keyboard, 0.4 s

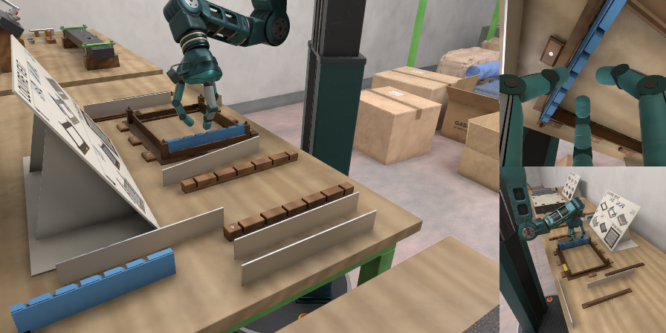R -109 328 844, 0 100 -3, -54 3 84, 33, tips 0 -25 152, 21 12 152, -21 12 152. Base. Camera 399, 0 47 88, 100 -1 0

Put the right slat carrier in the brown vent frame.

> a89 r11 s5 k13 e13 l4
